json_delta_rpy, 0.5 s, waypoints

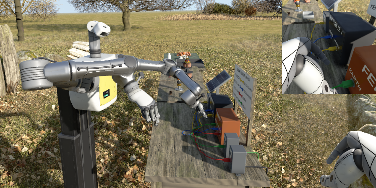R 495 -350 374, 14 21 -97, 83 -55 0, 17, tips 15 28 134, 16 74 136, 7 47 80, -11 43 71. L 627 426 127, 57 17 -81, 29 -96 0, 42, tips 12 -11 134, 16 -90 135, 7 -47 80, -11 -44 71. Base. Camera 812 -1343 812, -33 90 -29, 94 34 -2

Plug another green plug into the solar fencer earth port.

{"right": {"position": {"x": 0.1, "y": -0.2, "z": -0.2}, "thumb": {"thumb_x": -0.1, "thumb_y": -0.5, "thumb_z": -0.1}, "index": {"index_x": -0.4, "index_y": -0.3, "index_z": 0.0}, "middle": {"middle_x": 0.1, "middle_y": 0.4, "middle_z": -0.5}, "ring": {"ring_x": 0.0, "ring_y": -0.2, "ring_z": 0.2}}, "left": {"position": {"x": -78.0, "y": -18.1, "z": 73.3}, "rotation": {"roll": 0.0, "pitch": 0.3, "yaw": 0.2}, "grip": 0.41, "thumb": {"thumb_x": -0.3, "thumb_y": 0.5, "thumb_z": 0.0}, "index": {"index_x": 0.1, "index_y": -0.3, "index_z": 0.0}, "middle": {"middle_x": 0.0, "middle_y": 0.0, "middle_z": 0.1}, "ring": {"ring_x": 0.0, "ring_y": 0.2, "ring_z": -0.6}}}
